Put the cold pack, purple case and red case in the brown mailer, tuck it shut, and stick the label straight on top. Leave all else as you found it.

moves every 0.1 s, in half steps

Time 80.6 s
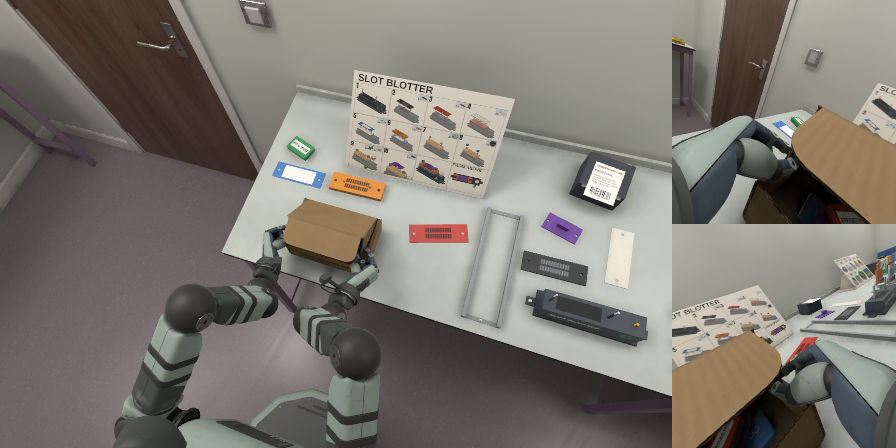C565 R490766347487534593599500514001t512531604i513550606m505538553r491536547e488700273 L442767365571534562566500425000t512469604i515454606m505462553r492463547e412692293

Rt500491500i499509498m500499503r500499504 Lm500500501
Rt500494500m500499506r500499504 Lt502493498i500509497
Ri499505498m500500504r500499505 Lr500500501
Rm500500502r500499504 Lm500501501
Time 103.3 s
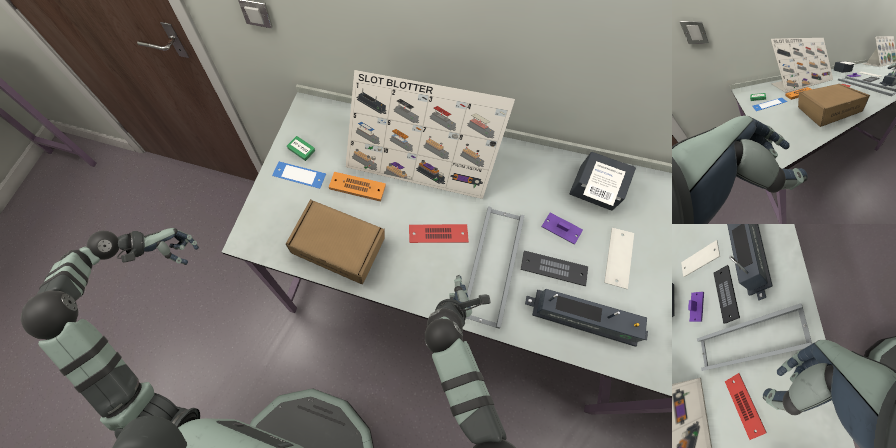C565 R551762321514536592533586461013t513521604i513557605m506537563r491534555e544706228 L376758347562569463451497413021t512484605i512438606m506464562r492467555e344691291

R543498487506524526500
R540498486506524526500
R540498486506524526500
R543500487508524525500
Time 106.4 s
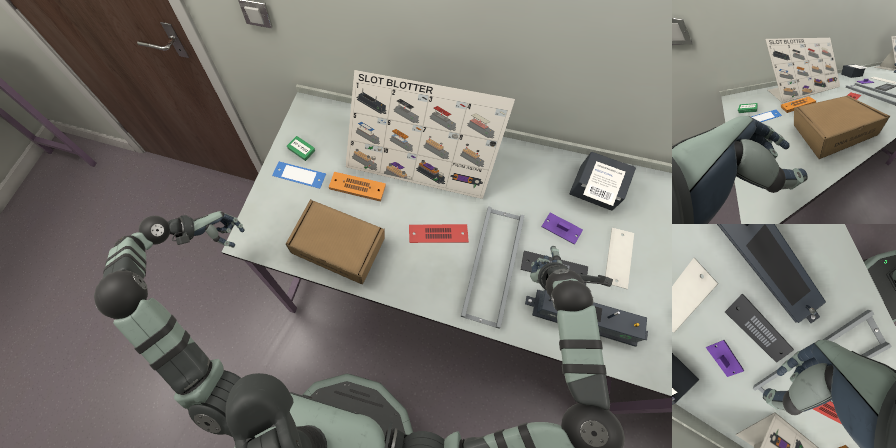C565 R606762340529536589479593469013t513521604i513557605m506537563r491534555e586712242 L409758359564569467457497410021t512484605i512438606m506464562r492467555e378691301

B541447514
B541448513
B539451512
B536455512
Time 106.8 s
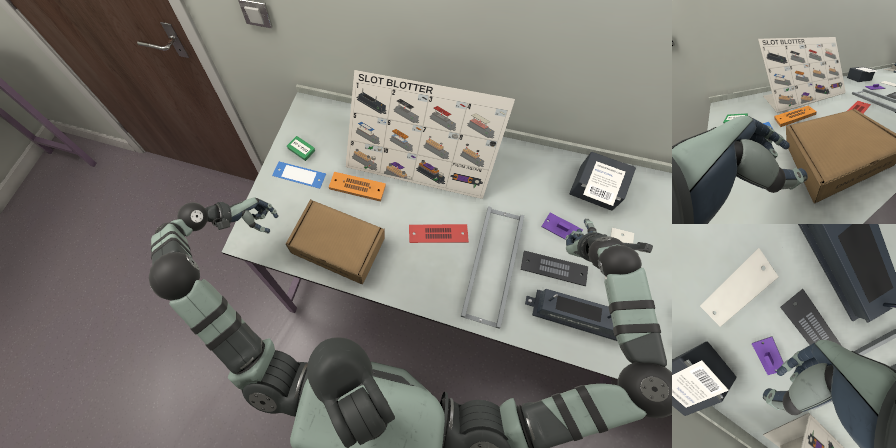C565 R629762357525536590480593468013t513521604i513557605m506537563r491534555e612712258 L432758368565569469460497408021t512484605i512438606m506464562r492467555e402691308

B532458511
B528464509
B523470508
B517477506
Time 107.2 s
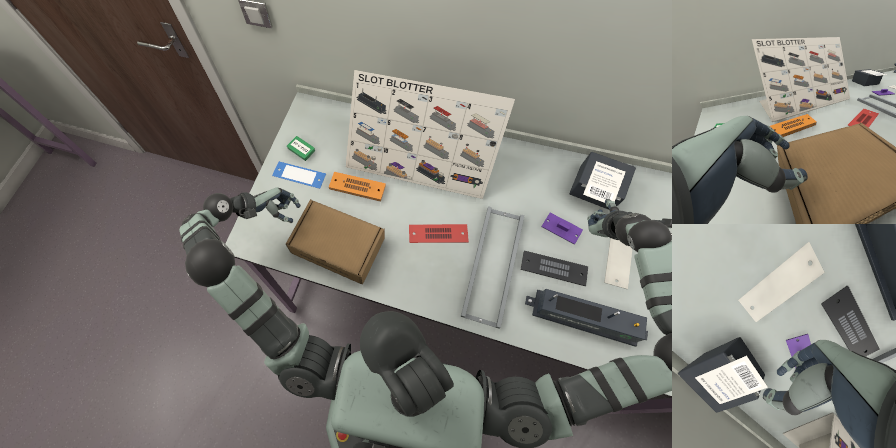C565 R643763369523536590481593468013t513521604i513557605m506537563r491534555e631712270 L445758374566569471463497407021t512484605i512438606m506464562r492467555e419691314

B512484504
L493500495502500499500 B507492502
hold
hold
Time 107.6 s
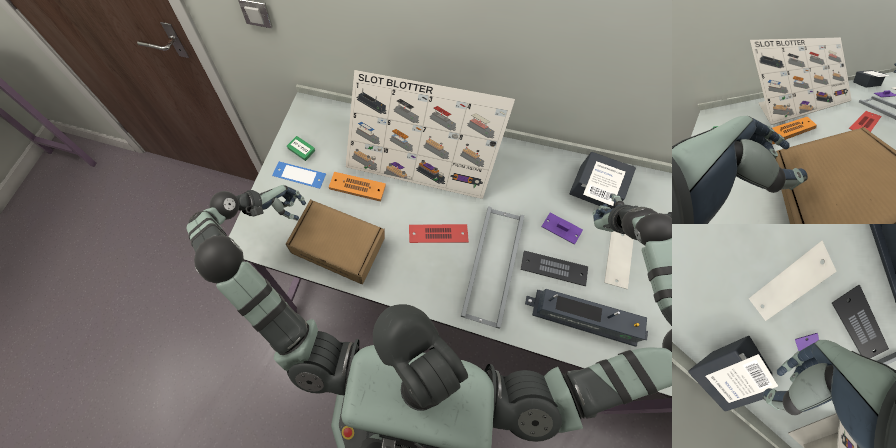C565 R646762371522536590481593468013t513521604i513557605m506537563r491534555e636712273 L448758375566569472463498407021t512484605i512438606m506464562r492467555e423691316

hold
hold
hold
R496520502
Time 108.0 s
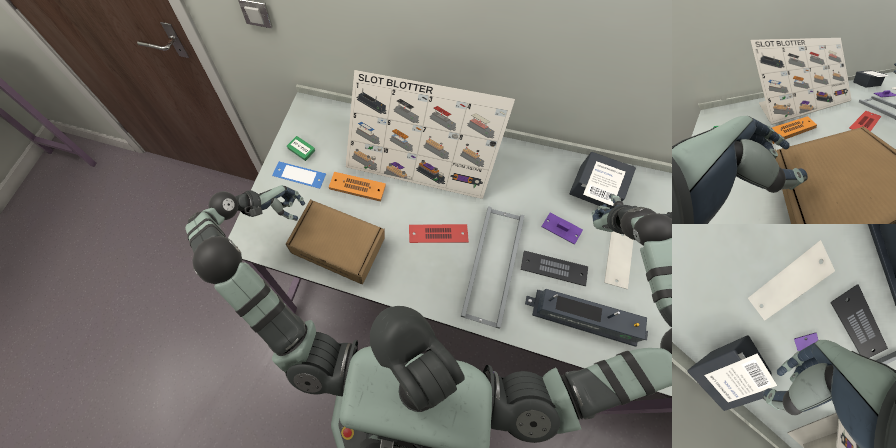C565 R645762371523536590481593468013t513521604i513557605m506537563r491534555e635712274 L448758375566569472463497407021t512484605i512438606m506464562r492467555e423691316

R489538505
R494542514
R502538521
R509524522
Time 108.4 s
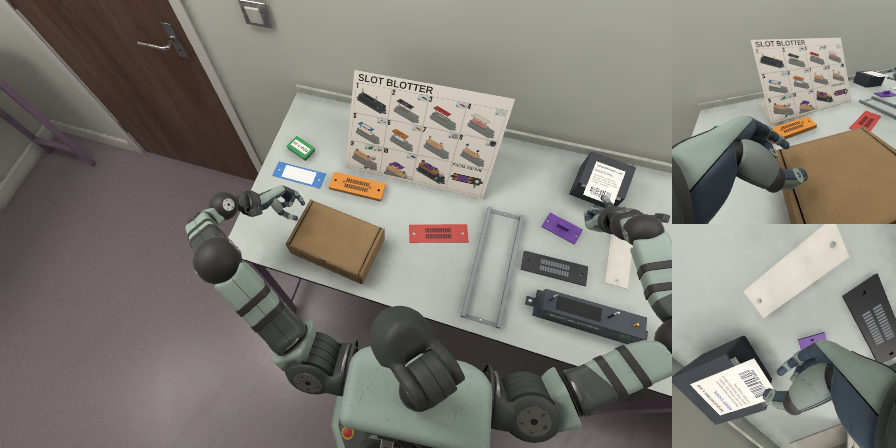C565 R645771375523536590482593467013t513521604i513557605m506537563r491534555e635715277 L447758375566569472463498407021t512484605i512438606m506464562r492467555e423691316

R511512521i500498500
R512506519i500499500
R511502517t500504500i500495499m500500499r500500499
R506500508t500500501i500499500r501500500
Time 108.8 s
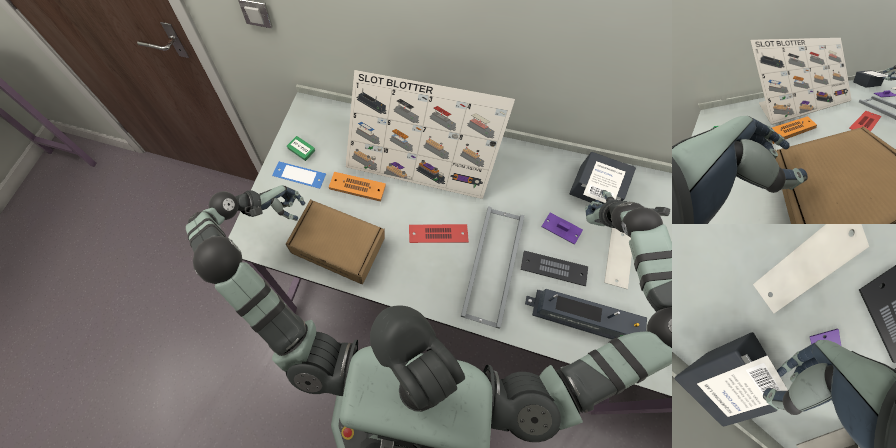C565 R648773380523536590482593468011t513522604i513555605m506537562r491534555e633715282 L447758375566569472463498407021t512484605i512438606m506464562r492467555e423691316

Rt500501500
Rt500503499i500496499
Rt500502500i500499500m500500501r500500501
Rt500504500i500496500
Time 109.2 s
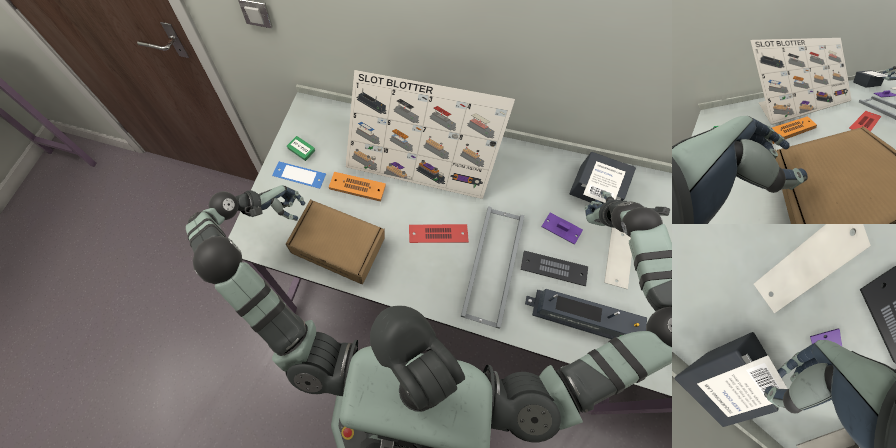C565 R647773379523536590482593468008t513524604i513552605m506537562r492534555e633715282 L447758375566569472463498407021t512484605i512438606m506464562r492467555e423691316

hold
Rt499504500i500496500
Rt500504500i501496500
Rt500504500i501496500
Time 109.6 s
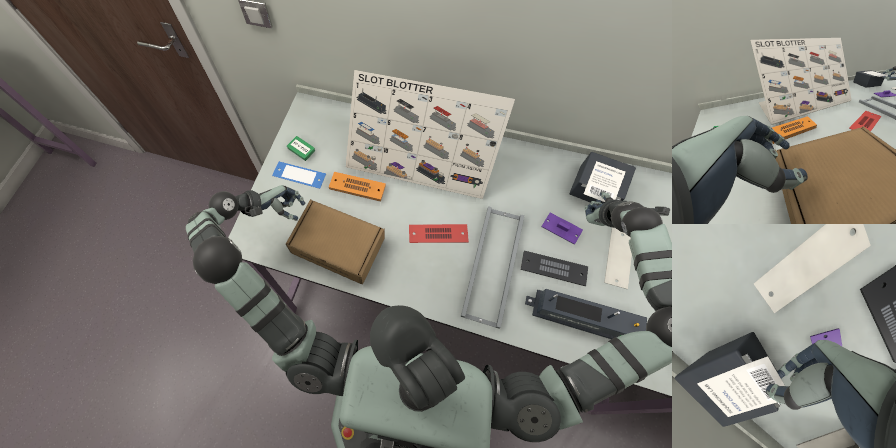C565 R647773380523536590482593468002t513528604i513549605m506537563r492534556e633715282 L447758375566569472463498407021t512484605i512438606m506464562r492467555e423691316

Rt500504500i500496500
Rt500504500i500496500
Rt500504500i500496500
Rt500504500i501496500
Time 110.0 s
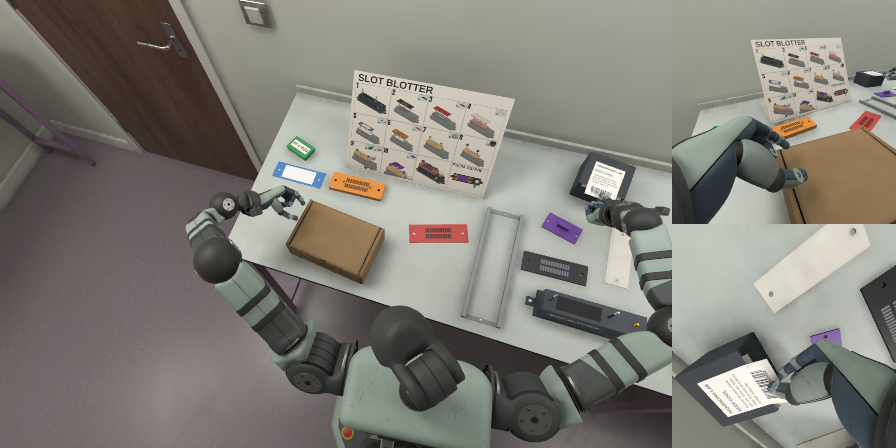C565 R647773380523536590482593468000t513533604i514545606m506537563r492534556e633715282 L447758375566569472463498407021t512484605i512438606m506464562r492467555e423691316

Rt500504500
Rt500501499
Rt500505498i501494498m500500498r500500498
Rt500506497i501492497m500500497
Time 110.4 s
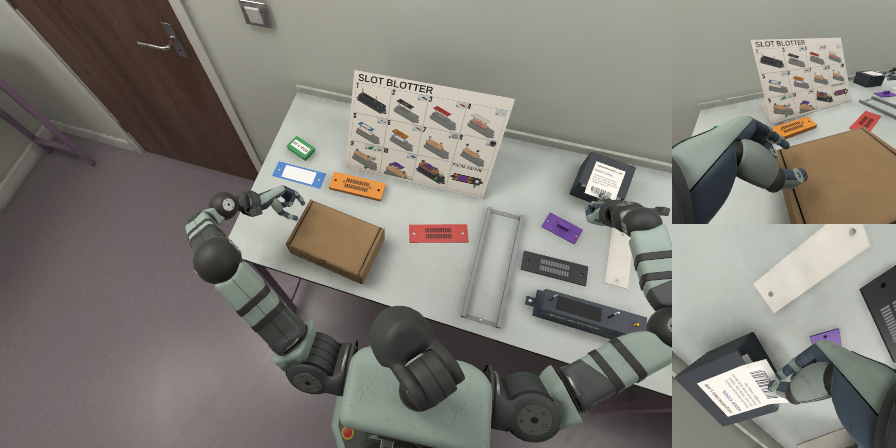C565 R647773379523536590482593468000t513533604i514543606m506537562r492534555e633715282 L447758375566569472463498407021t512484605i512438606m506464562r492467555e423691316

Rt501508498i501492497r500500497
R498496496m500500497
R495486489m500500497r500500498
R489476479r500500498
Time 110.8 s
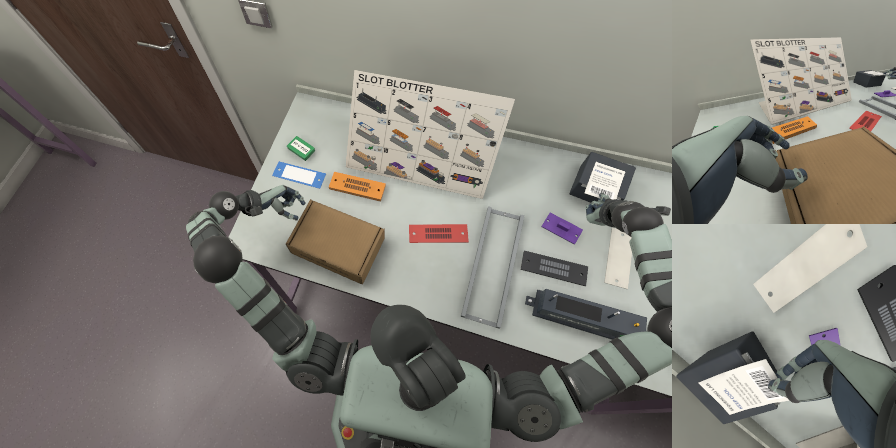C565 R647771379523536590481593467000t513534604i514543605m506537558r492534552e633715282 L448758376566569472463497407021t512484605i512438606m506464562r492467555e423691316

R485468471m500500497r500500498
R485464471r500500498
R485456470m500500497r500500498
R478448466
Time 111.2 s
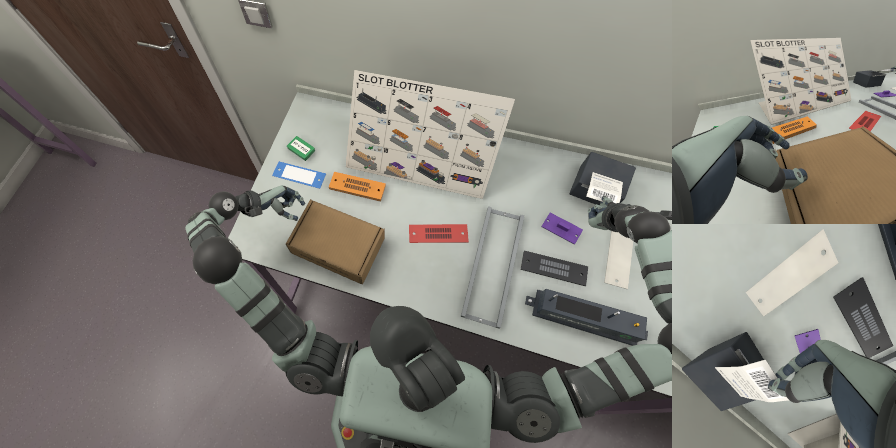C565 R643763372523536591481593468000t513534604i514543605m506537555r492534550e635712276 L447758375566569472463498407021t512484605i512438606m506464562r492467555e423691316

R460448466498494501500
R440454470498486501500m500501499r500501499
R421468477498478501500
R408482486498474501500
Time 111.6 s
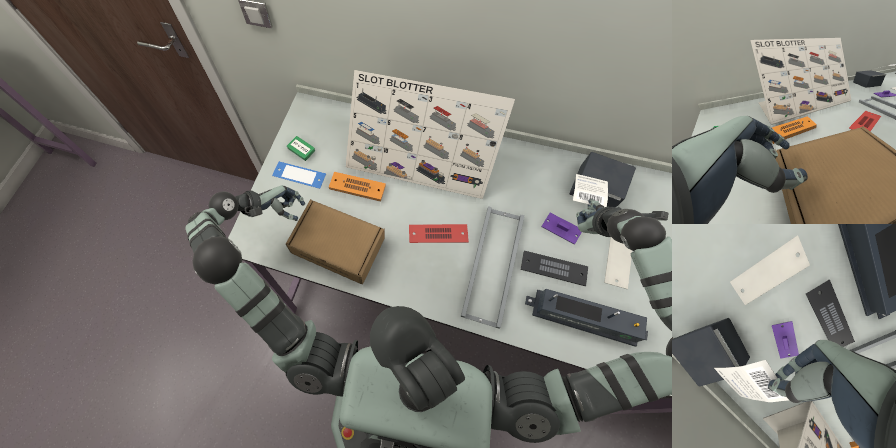C565 R628754367511537592485592465000t513534604i514543605m506538554r492535549e635709271 L447758375566569472463498407021t512484605i512438606m506464562r492467555e423691316

R399490491497470499500
R397490492499470498500
R399490491500470500500
R401492490498470501500
